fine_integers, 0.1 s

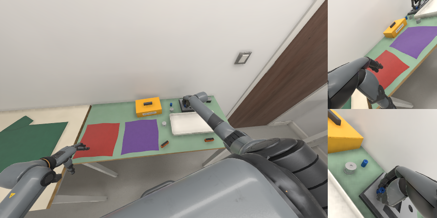R 617 -421 41, 4 0 -100, 100 -1 4, 11, tips 17 34 123, 25 62 125, 6 60 124, -14 42 56. L 429 327 129, -1 1 -100, -90 44 2, 96, tips 17 13 122, 29 -106 123, 6 -107 125, -13 -41 67. Base. Camera 121 -28 739, 59 -23 -78, -36 -93 0
61738,-42119,4113,22125,21929,478,1087,1656,3396,12312,2489,6226,12464,560,6041,12375,-1353,4247,5614,42892,32709,12862,16569,-26590,-197,9600,1691,1292,12187,2906,-10601,12348,560,-10696,12458,-1314,-4062,6670,0,0,0

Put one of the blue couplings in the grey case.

61748,-42119,4100,22124,21923,476,0,1650,3294,12311,2489,6324,12464,560,6141,12375,-1340,4232,5643,42868,32703,12856,16570,-26591,-195,9600,1684,1264,12196,2906,-10599,12349,560,-10691,12459,-1295,-4064,6661,0,1,0
